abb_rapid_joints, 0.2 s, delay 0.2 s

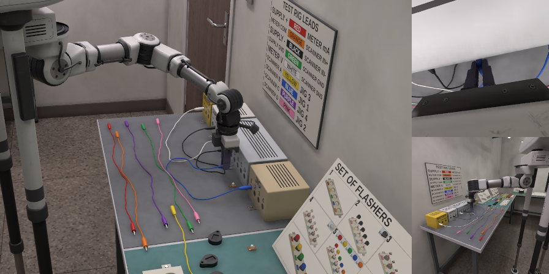R joints -16 86 102 95 -84 -78 -60, 694 -273 46, 1 -1 -100, -34 -94 0, 10. Torso joints 679. Base. Camera -253 -1430 946, 53 71 -47, 82 -58 5
MoveAbsJ [-16.4,85.9,102.0,95.0,-84.4,-78.0,-59.5], vmax, fine, tool0;
g_MoveTo 9.8;
Set_torso [679.5];
Set_base [0.0,0.0,0.0];

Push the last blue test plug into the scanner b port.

MoveAbsJ [-15.6,85.7,101.7,93.1,-84.6,-78.2,-57.9], vmax, fine, tool0;
g_MoveTo 0.0;
Set_base [0.1,0.0,0.0];
